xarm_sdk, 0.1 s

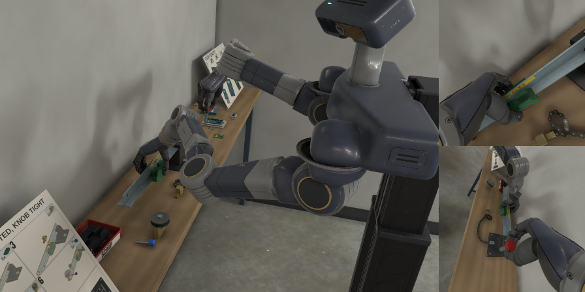R 498 -423 223, 17 0 -99, 41 91 7, 18, tips 14 29 124, 24 62 125, 5 63 125, -10 43 56, -22 41 51. L 605 -166 79, -1 1 -100, -100 2 1, 53, tips 16 -11 125, 21 -79 125, 4 -79 126, -12 -79 122, -28 -76 109. Base. Camera 133 860 721, 21 -87 -44, -96 -26 5
right.set_servo_cartesian([498.2, -423.4, 223.4, 175.7, 8.9, 155.3])
right.set_gripper_position(162)
right.move_thumb(14.4, 29.2, 124.3)
right.move_index(24.4, 61.6, 125.1)
right.move_middle(5.2, 63.5, 125.2)
right.move_ring(-10.0, 43.1, 55.9)
right.move_little(-21.7, 41.4, 51.3)
left.set_servo_cartesian([604.8, -166.1, 78.8, 179.7, 0.5, -91.3])
left.set_gripper_position(470)
left.move_thumb(16.2, -11.1, 124.5)
left.move_index(21.3, -79.4, 125.2)
left.move_middle(4.0, -78.9, 125.6)
left.move_ring(-12.3, -78.6, 121.8)
left.move_little(-27.9, -75.8, 108.9)
base.move(0.0, 0.0, 0.0)

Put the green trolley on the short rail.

right.set_servo_cartesian([498.1, -422.9, 223.4, 175.7, 8.9, 155.3])
right.set_gripper_position(33)
right.move_thumb(15.4, 49.1, 118.3)
right.move_index(22.5, 51.7, 122.0)
right.move_middle(5.7, 54.2, 121.9)
right.move_ring(-10.1, 43.4, 55.7)
right.move_little(-21.0, 40.5, 52.1)
left.set_servo_cartesian([604.9, -183.8, 78.8, 179.9, 0.3, -91.3])
left.set_gripper_position(338)
left.move_thumb(16.2, -29.2, 122.5)
left.move_index(20.8, -70.6, 124.2)
left.move_middle(3.9, -74.0, 124.6)
left.move_ring(-12.6, -76.3, 121.7)
left.move_little(-27.8, -74.8, 108.9)
